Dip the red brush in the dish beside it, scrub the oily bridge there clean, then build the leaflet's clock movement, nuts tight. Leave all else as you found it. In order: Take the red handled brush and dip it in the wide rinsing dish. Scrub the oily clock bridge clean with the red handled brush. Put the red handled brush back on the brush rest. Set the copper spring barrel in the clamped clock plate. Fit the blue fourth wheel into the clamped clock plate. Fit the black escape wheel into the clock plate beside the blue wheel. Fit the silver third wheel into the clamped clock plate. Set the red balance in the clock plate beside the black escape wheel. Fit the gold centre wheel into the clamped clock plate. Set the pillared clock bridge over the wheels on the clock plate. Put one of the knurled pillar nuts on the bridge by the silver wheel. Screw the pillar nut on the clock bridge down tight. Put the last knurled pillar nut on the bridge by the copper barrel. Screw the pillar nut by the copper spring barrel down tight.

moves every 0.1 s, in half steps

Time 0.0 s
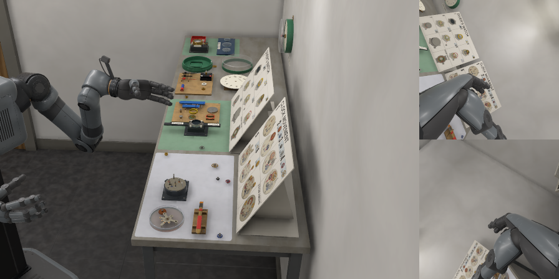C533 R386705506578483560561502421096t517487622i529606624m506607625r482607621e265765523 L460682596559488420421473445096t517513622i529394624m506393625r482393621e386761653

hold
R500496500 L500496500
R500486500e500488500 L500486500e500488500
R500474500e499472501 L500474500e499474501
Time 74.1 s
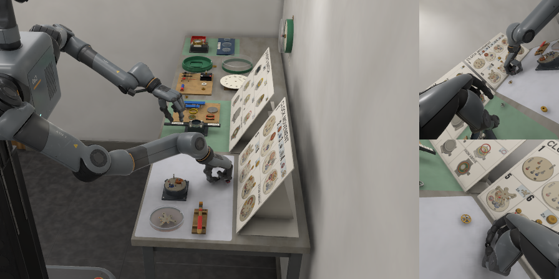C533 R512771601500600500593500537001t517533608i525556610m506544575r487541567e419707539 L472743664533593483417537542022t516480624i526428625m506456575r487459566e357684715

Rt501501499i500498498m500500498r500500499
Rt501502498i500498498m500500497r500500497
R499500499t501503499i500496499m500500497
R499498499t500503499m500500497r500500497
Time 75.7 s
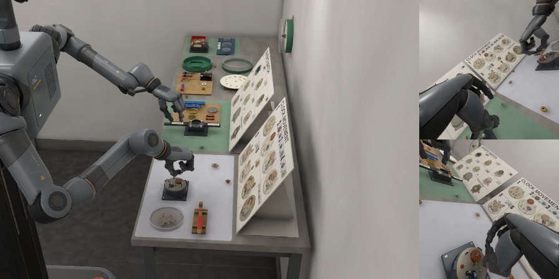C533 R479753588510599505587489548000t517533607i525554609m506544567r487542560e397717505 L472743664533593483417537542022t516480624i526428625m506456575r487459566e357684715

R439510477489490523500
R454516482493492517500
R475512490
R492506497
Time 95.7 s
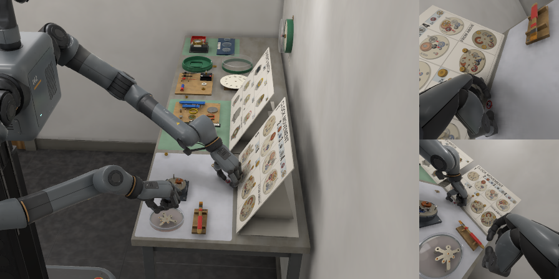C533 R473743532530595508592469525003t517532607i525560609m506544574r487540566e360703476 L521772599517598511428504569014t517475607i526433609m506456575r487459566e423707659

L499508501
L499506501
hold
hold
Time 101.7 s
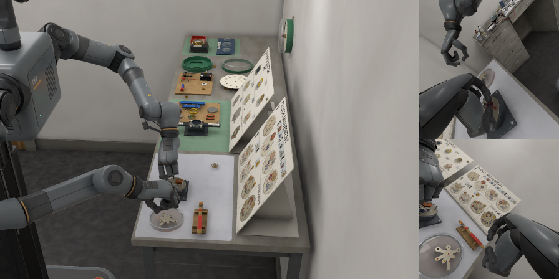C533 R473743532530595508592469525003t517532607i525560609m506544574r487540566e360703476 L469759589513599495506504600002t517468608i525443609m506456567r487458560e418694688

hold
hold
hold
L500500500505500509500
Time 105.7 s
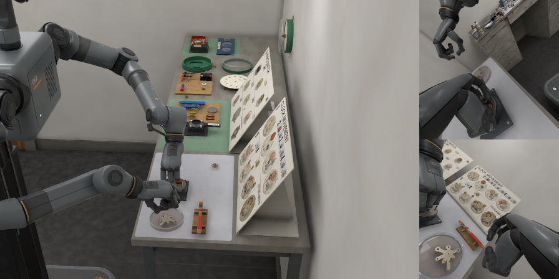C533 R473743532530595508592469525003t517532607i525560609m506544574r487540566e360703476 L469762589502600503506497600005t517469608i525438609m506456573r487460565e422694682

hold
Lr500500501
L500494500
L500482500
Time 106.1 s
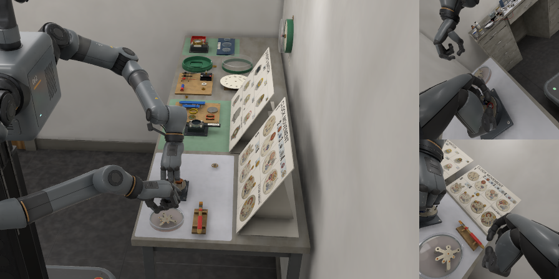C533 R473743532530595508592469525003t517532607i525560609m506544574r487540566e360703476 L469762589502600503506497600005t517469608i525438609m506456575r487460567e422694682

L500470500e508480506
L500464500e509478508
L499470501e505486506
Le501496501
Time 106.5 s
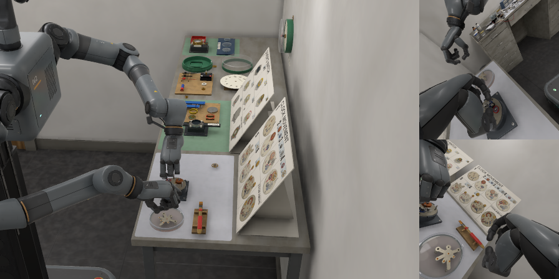C533 R473743532530595508592469525003t517532607i525560609m506544574r487540566e360703476 L469755589502600503506497600005t517469608i525438609m506456575r487460567e423690684

hold
hold
hold
hold
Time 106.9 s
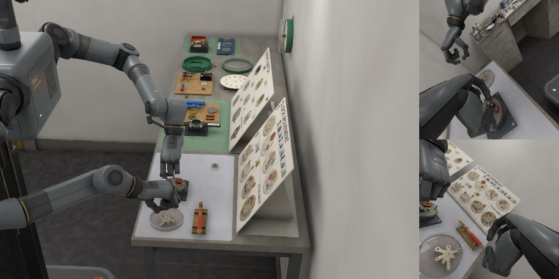C533 R473743532530595508592469525003t517532607i525560609m506544574r487540566e360703476 L469755589502600503506497600005t517469608i525438609m506456575r487460567e423690684

L518498517497488494500t500506500i501494500
L535496533494476487500t500510501i501491500
L543498542488474481500
L544502546487474477500t500504500
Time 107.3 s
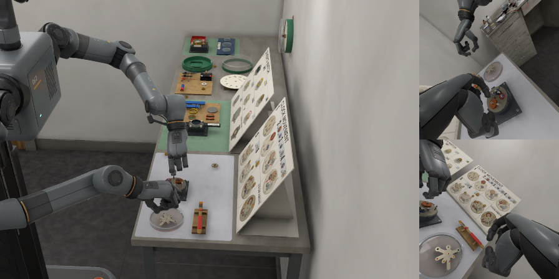C533 R473743532530595508592469525003t517532607i525560609m506544574r487540566e360703476 L477755596512599499490503599018t517478608i526430609m506456575r487460567e419690689

L547508549487474477500
L553510550487474479500t500500499
L562512554489472491500
L568516558493470504500
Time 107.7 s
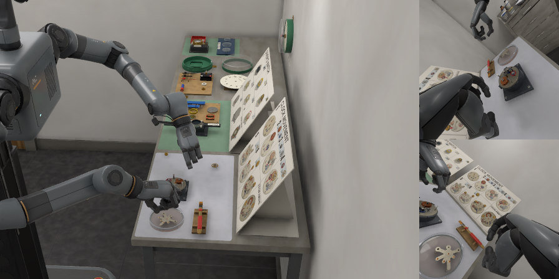C533 R473743532530595508592469525003t517532607i525560609m506544574r487540566e360703476 L489757608523597494471512595019t517478607i526429609m506456575r487460567e412693695

L565516555496472514500
L560516549500474521500
L556516544504474526500
L552520540504474526500
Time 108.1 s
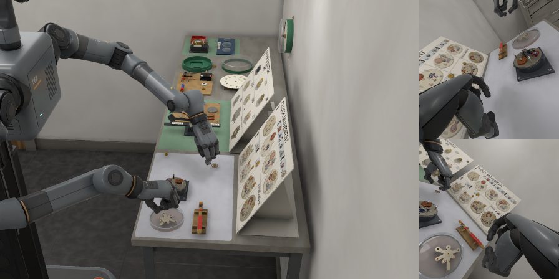C533 R473743532530595507592469525003t517532607i525560609m506544574r487540566e360703476 L502761618507600498451505587019t517478607i526429609m506456575r487460567e416692691

L542528532503478519500
L531532526504482510500
L516520515503488503500
hold
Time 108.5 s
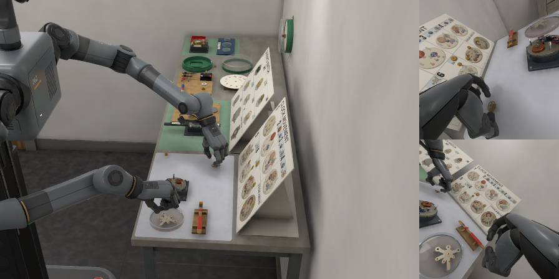C533 R473743532530595508592469525003t517532607i525560609m506544574r487540566e360703476 L507766623500600500441500581019t517478607i526429609m506456575r487460567e420693686

hold
L500500500500500500500
L500500500
hold
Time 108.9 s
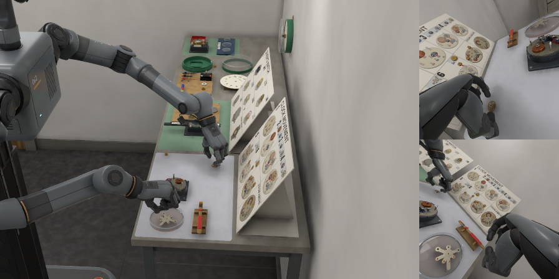C533 R473743532530595508592469525003t517532607i525560609m506544574r487540566e360703476 L507766623500600500441500580019t517478607i526429609m506456575r487460567e420693686

hold
hold
L509516498
L519532494
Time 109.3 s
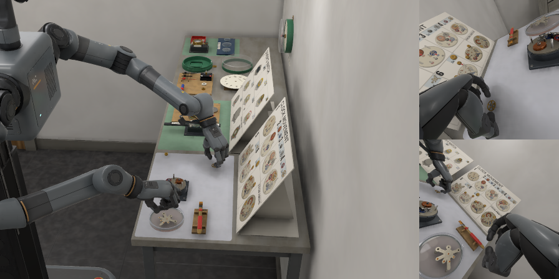C533 R473743532530595508592469525003t517532607i525560609m506544574r487540566e360703476 L508769623500600500441500580019t517478607i526429609m506456575r487460567e421693685

L513532494
L506524497
L500512500
hold
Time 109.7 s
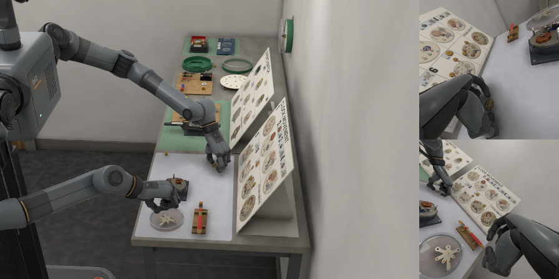C533 R473743532530595508592469525003t517532607i525560609m506544574r487540566e360703476 L510773622500600500441500581019t517478607i526430608m506456575r487460567e422696681

Li500499501
hold
hold
L499496501t500495500i500504500
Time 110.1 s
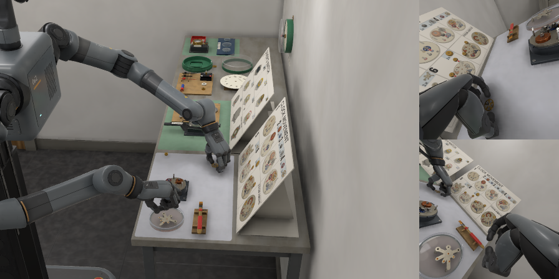C533 R473743532530595508592469525003t517532607i525560609m506544574r487540566e360703476 L509773622500600500441500581018t517478607i526430609m506456575r487460567e422696681

L497490503
Li499505500
L500496500i500505500
Lt500499500i500505500
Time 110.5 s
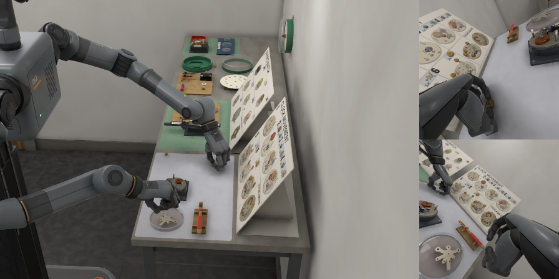C533 R473743532530595508592469525003t517532607i525560609m506544574r487540566e360703476 L509771623500600500441500580010t517473607i526436609m506456575r487460567e421695682

Lt500498500i500505500
Lt500497500i500505500
Lt500501500i500501500
Lt500499499i500502499m500500499r500500499
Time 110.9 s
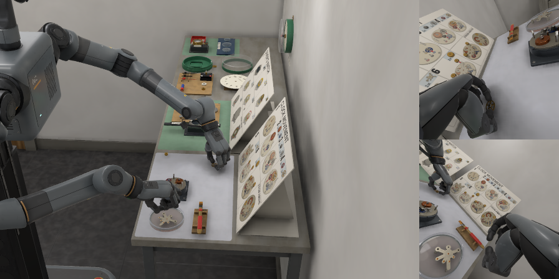C533 R473743532530595508592469525003t517532607i525560609m506544574r487540566e360703476 L509771622500600500441500580008t517473607i525439609m506456575r487460567e422695682

Lt501498499m500500497r500500497
L500500500t501496499i500502499
Li500503499m500500497r500500497
L500500500m500500497r500500497
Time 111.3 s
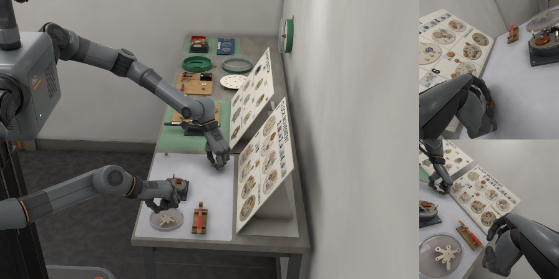C533 R473743532530595508592469525003t517532607i525560609m506544574r487540566e360703476 L509771622500600500441500580007t517471607i525439609m506456571r487460563e422695682

Lm500500497r500500497
L500498500m500500497
L500492500t500498499r500499498
L499484499500502500500
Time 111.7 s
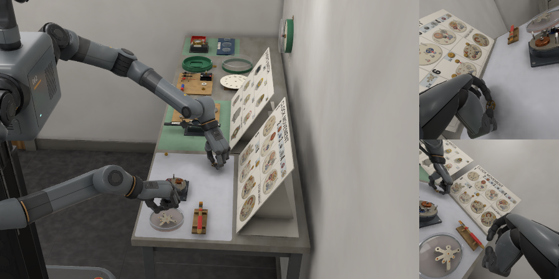C533 R473743532530595508592469525003t517532607i525560609m506544574r487540566e360703476 L509770622500600500441500581007t517471607i525439609m506456568r487459560e422695682

L491470492500508497500
L481460482497516494500
L469462471496522487500
L459468464497524481500e481490530
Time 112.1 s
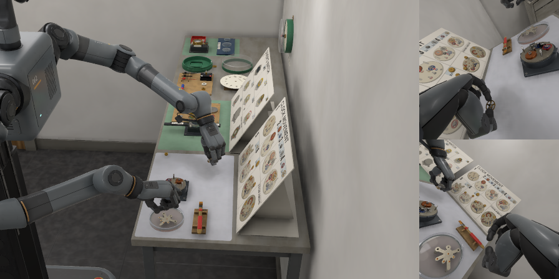C533 R473743532530595508592469525003t517532607i525560609m506544574r487540566e360703476 L505762617507600498452505587006t517471607i525439609m506456568r487459560e420693686

L455476459494524478500
L454480458496526477500
L451484455497528479500
L450486451499528484500
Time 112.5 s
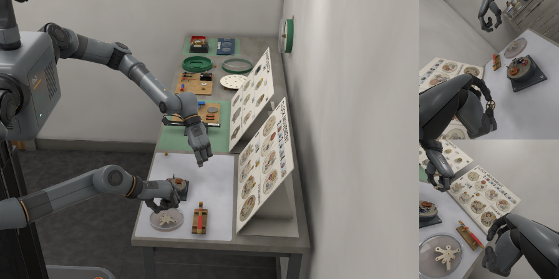C533 R473743532530595508592469525003t517532607i525560609m506544574r487540566e360703476 L495758608523597493472514595006t517471607i525439609m506456568r487459560e415692692

L449488446503528495500
L449488443510530505500
L453490448511528515500
L460492453510526520500
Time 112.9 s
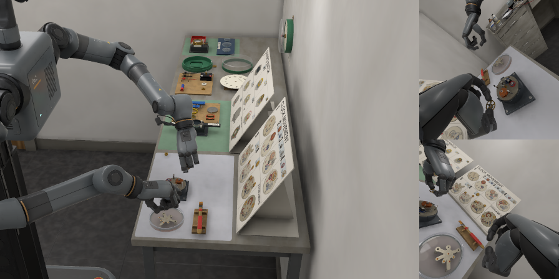C533 R473743532530595508592469525003t517532607i525560609m506544574r487540566e360703476 L484755596516599494492507599006t517471607i525439609m506456568r487459560e418691689

L464496457512526522500
L465498458512526522500
L468502461508524517500
L472506469504522513500
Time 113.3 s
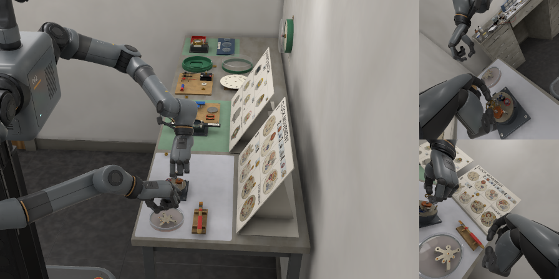C533 R473743532530595508592469525003t517532607i525560609m506544574r487540566e360703476 L477756587502600499511500599006t517471607i525439609m506456568r487459560e426690680

L482504483503514506500
L495502497501506501500
L500500500
hold
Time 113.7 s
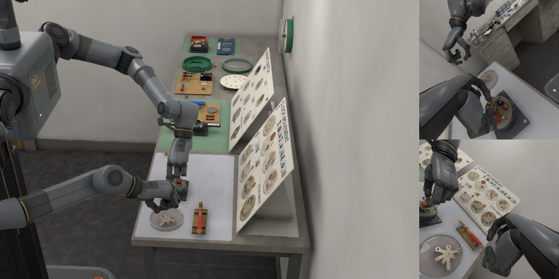C533 R473743532530595508592469525003t517532607i525560609m506544574r487540566e360703476 L475756586500600500515500599006t517471607i525439609m506456568r487459560e427690677

hold
hold
L500512503
L500522503
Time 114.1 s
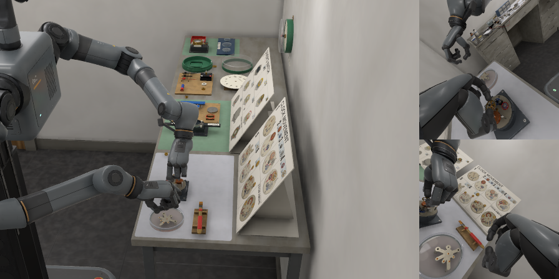C533 R473743532530595508592469525003t517532607i525560609m506544574r487540566e360703476 L475758586500600500515500599006t517471607i525439609m506456568r487459560e427691677

L500516503
hold
L500500500
hold
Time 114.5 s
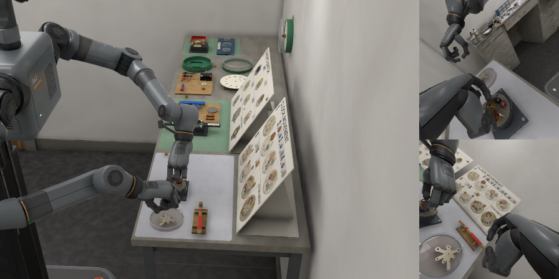C533 R473743532530595508592469525003t517532607i525560609m506544574r487540566e360703476 L475759586500600500515500599006t517471607i525439609m506456568r487459560e427692676

hold
hold
hold
L499502499
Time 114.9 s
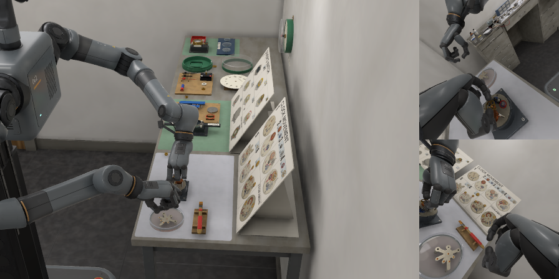C533 R473743532530595508592469525003t517532607i525560609m506544574r487540566e360703476 L475759586500600500515500599006t517471607i525439609m506456568r487459560e427692676

L500506497
L500508497
L500508500
hold
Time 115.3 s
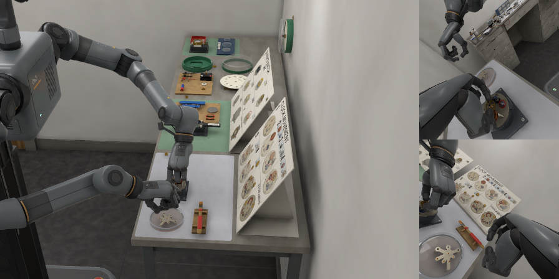C533 R473743532530595508592469525003t517532607i525560609m506544574r487540566e360703476 L475761586500600500515500599006t517471607i525439609m506456568r487459560e427692676

hold
hold
hold
hold
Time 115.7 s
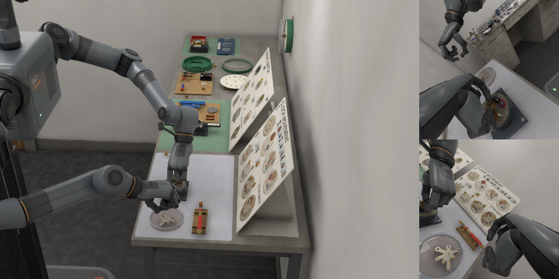C533 R473743532530595508592469525003t517532607i525560609m506544574r487540566e360703476 L475761586500600500515500599006t517471607i525439609m506456568r487459560e427692676

L500500500
L500502500
hold
hold
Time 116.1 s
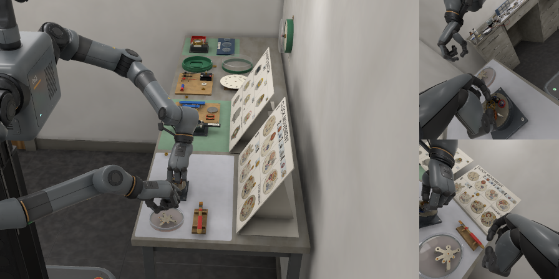C533 R473743532530595508592469525003t517532607i525560609m506544574r487540566e360703476 L475761586500600500515500599006t517471607i525439609m506456568r487459560e427693676

hold
Lt500499500i500502499
Lt499500500i500501500
Lt500501500i500499500
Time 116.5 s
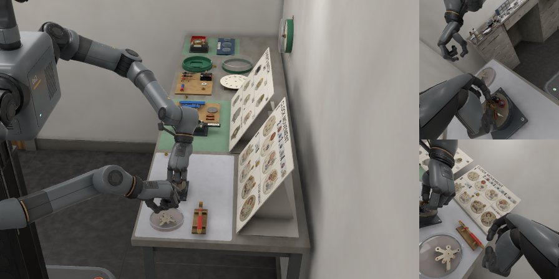C533 R473743532530595508592469525003t517532607i525560609m506544574r487540566e360703476 L475761586500600500515500599007t517471607i525439609m506456568r487459560e427693676

Lt500502500i500498500
Lt500502500i500497500
Li500497500m500500501r500500501
Lt500499500m500500504r500501503
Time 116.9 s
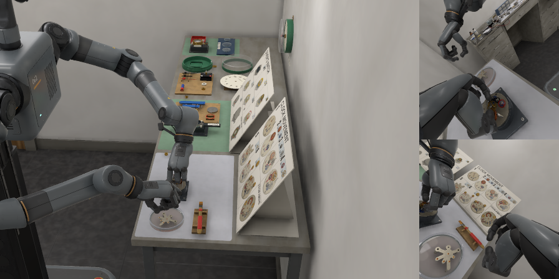C533 R473743532530595508592469525003t517532607i525560609m506544574r487540566e360703476 L475761586500600500515500599010t517473607i525436609m506456568r487459560e427693676

hold
Lm500500502
Lm500500501r500500501
L500494500m500500502r500500502
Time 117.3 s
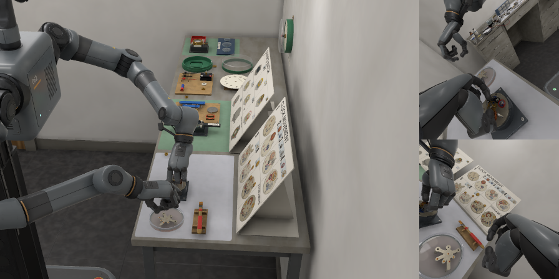C533 R473743532530595508592469525003t517532607i525560609m506544574r487540566e360703476 L475761586500600500515500599009t517472607i526436609m506456571r487460563e427693676

L500482500
L500470500m500500502r500500502
L497464500r500500502e507480510
L499470501m500500501r500500502
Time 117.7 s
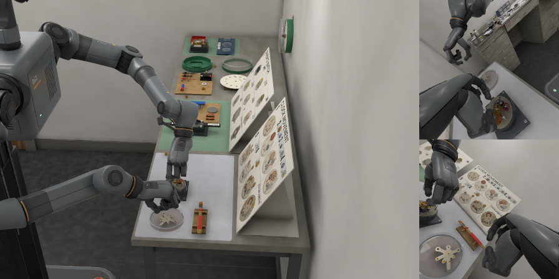C533 R473743532530595508592469525003t517532607i525560609m506544574r487540566e360703476 L475755586500600500515500599009t517472607i526436609m506457574r487460565e427690677

Lm500500501
hold
L500500500
hold
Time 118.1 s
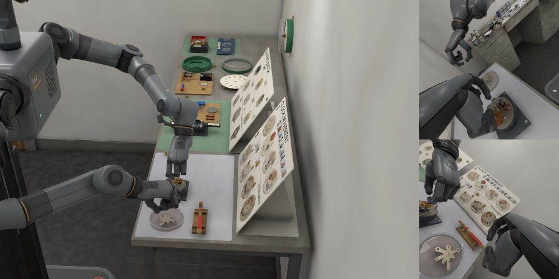C533 R473743532530595508592469525003t517532607i525560609m506544574r487540566e360703476 L475754586500600500515500599009t517472607i526436609m506457574r487460566e428689678

hold
Rt500499501i500502502
Rt500492509i501510511
Rt499478515i502527516
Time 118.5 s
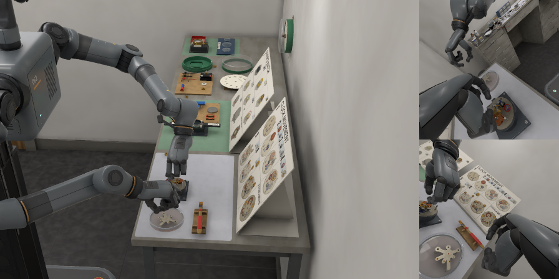C533 R473743532530595508592469525011t517528613i526567617m506544574r487540566e360703476 L475754586500600500515500599009t517472607i526436609m506457574r487460566e428689678

Rt500466514i503538512
Rt501468507i503532504
Rt501477500i502516499
Rt500487497i501506498
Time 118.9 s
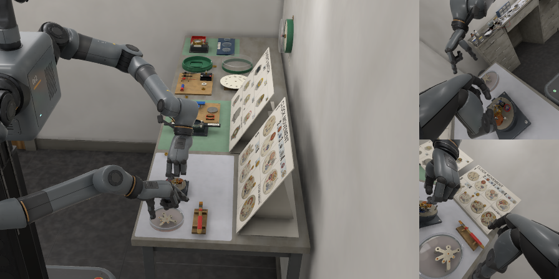C533 R473743532530595508592469525065t517492623i529603625m506544574r487540566e360703476 L475754586500600500515500599009t517472607i526436609m506457574r487460566e428689678

hold
hold
Rt500499500
Rt500507502i500501500
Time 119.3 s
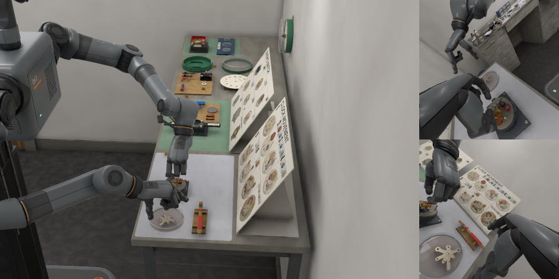C533 R473743532530595508592469525069t517487622i529602625m506544574r487540566e360703476 L475754586500600500515500599009t517472607i526436609m506457574r487460566e428689678

R498502507500488503500t500515502i500495500 L501488510499490501500
R499506514498474507500t500518501i499490500 L503476521496478501500
R499510517498466510500t500513500i499489500 L505472533494470500500
R499512517497466511500t500511500i499490500 L505478541493468501500
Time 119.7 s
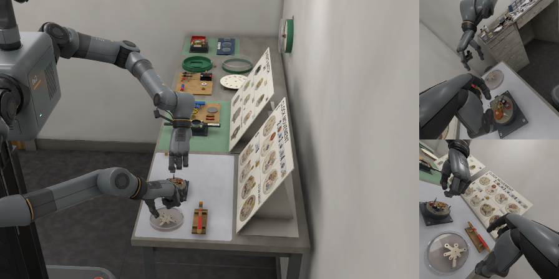C533 R473745535523597511587475543045t517506623i528591625m506544574r487540566e365695471 L476749591500600497498503600009t517472607i526436609m506457574r487460566e425688684

R499514517495466510500t500513500i499489500 L507482547493466501500
R498516518494466508500t500509500i499489500 L507486550493466498500
R498516515494466508500i499489500 L509488551493466498500
R498516515494466508500i500496500 L509490551493466498500
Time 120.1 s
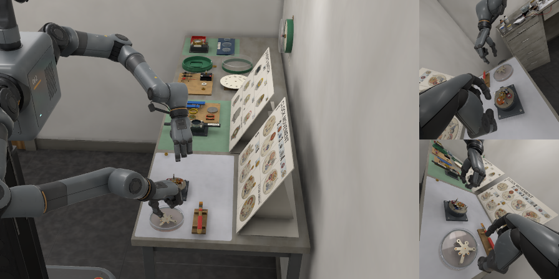C533 R472749539514598511574483564028t517516623i526577625m506544574r487540566e377683467 L478746602502600492473508596009t517472607i526436609m506457574r487460566e416686695

R499518517494466508500i500495500 L507490553493464498500
R499518517494466508500t500502500 L508492554495464497500
R496518517493466507500t499500500 L508494554495466497500
R496520517491464505500t500507499i499491498m500500499r500500499 L508494554495466497500
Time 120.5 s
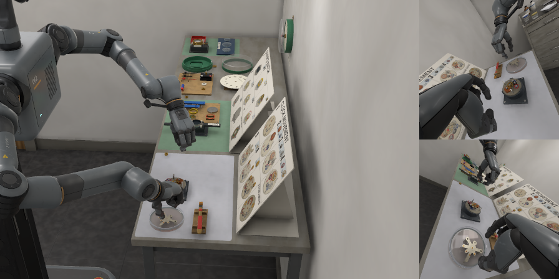C533 R471753542506600508556490582025t517517623i526574625m506544574r487540566e387677469 L480744614507599488449513585009t517472607i526436609m506457574r487460566e406684703

R496520517490464507500t500502500i500500499m500500501r500500501 L507494556495466497500
R498520518490466507500i500502500 L507496556495466497500
R498520515491466505500m500500501r500500501 L508498557495466494500
R498520513493468504500 L508498554495466494500
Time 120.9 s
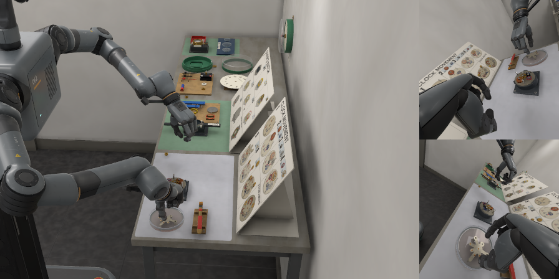C533 R471758545501600502533498594023t517519623i526574625m506544575r487540567e396679473 L481743626513598487429519568009t517472607i526436609m506457574r487460566e395684709

R500514508494478503500t500499500 L508500554496466496500
L507502553496466496500
L506504548497468494500
R499498499 L506504543497474494500
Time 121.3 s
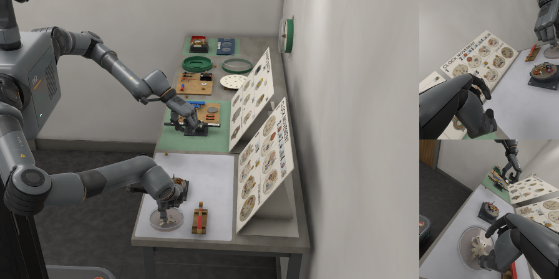C533 R471759546500600500526500596024t517518623i526574625m506544575r487540567e398681475 L483743637520597488416523548009t517472607i526436609m506457574r487460566e385689711

L504504529499484496500
hold
hold
hold
